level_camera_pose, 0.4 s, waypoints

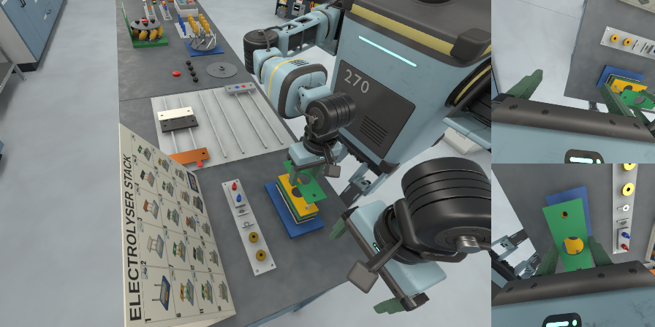R 180 475 358, 0 100 -1, -94 0 -35, 55. L 211 393 112, 0 100 0, -36 0 93, 110. Base. Camera 619, 4 76 64, 100 -6 0
R545619339500600499406500465055 L553598278500600500464500593110 B500500500

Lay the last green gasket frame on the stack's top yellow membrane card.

R545621340500600499406500465053
